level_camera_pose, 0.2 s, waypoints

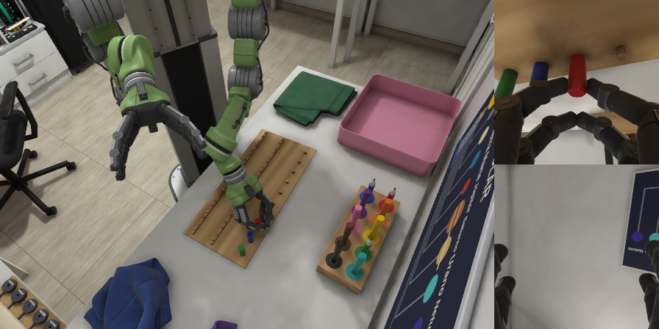R -187 449 362, 33 21 -92, 93 10 35, 126, tips 18 -74 147, 18 74 147, -18 74 147, -18 -74 147. L -23 819 415, 37 81 -45, 77 0 64, 12, tips 18 14 146, 18 -14 146, -18 -5 143, -18 7 143. Base. Camera 1634, -6 80 60, 100 7 0
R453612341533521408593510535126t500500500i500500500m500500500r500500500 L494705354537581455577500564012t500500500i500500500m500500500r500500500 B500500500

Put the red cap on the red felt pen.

L495701354537581455577500564000t500489496i500517493m500509496r500491497
